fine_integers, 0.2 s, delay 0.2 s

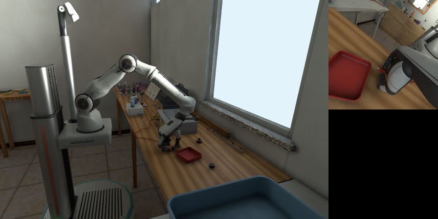R 516 -265 797, 1 -8 -100, -98 -22 1, 10, tips 25 44 155, 25 89 156, 9 62 105, -14 57 94, -30 56 85. Base. Camera 240 -1221 1358, 23 93 -30, 97 -24 2
51643,-26518,79743,24067,-19324,896,969,2450,4424,15465,2515,8879,15648,913,6167,10531,-1407,5703,9412,-3046,5562,8479,0,0,0

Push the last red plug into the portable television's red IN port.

51655,-26507,79644,24088,-19321,891,235,2449,4928,15458,2516,8280,15634,909,6168,10542,-1412,5703,9428,-3018,5565,8492,1,-2,-2
